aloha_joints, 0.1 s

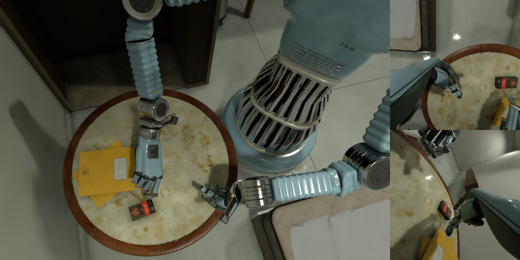R joints 72 71 -108 91 -48 -24 108, 614 -283 581, 33 -35 -88, 73 69 0, 38, tips 16 46 128, 16 132 128, 7 69 82, -9 63 71, -20 61 62. L joints 57 20 -46 76 57 -76 138, 550 -98 592, -3 -93 -36, -1 -36 93, 32, tips 16 -65 127, 25 -113 128, 7 -114 128, -11 -114 122, -27 -117 106. Torso joints 226. Camera 757 -65 1501, -38 -17 -91, -49 87 4
[0.997, 0.349, -0.810, 1.329, 0.995, -1.332, 2.416, 0.30, 0.016, -0.065, 0.127, 0.025, -0.113, 0.128, 0.007, -0.114, 0.128, -0.011, -0.114, 0.122, -0.027, -0.117, 0.106, 1.257, 1.233, -1.877, 1.597, -0.833, -0.413, 1.888, 0.35, 0.016, 0.046, 0.128, 0.016, 0.132, 0.128, 0.007, 0.069, 0.082, -0.009, 0.063, 0.071, -0.020, 0.061, 0.062, 0.226]

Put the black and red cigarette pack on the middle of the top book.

[0.997, 0.349, -0.809, 1.327, 0.996, -1.331, 2.414, 0.30, 0.016, -0.065, 0.127, 0.025, -0.113, 0.128, 0.007, -0.114, 0.127, -0.011, -0.114, 0.122, -0.028, -0.117, 0.106, 1.249, 1.135, -1.800, 1.445, -0.926, -0.304, 1.947, 0.34, 0.016, 0.046, 0.128, 0.016, 0.131, 0.127, 0.007, 0.069, 0.081, -0.010, 0.063, 0.071, -0.020, 0.061, 0.062, 0.226]
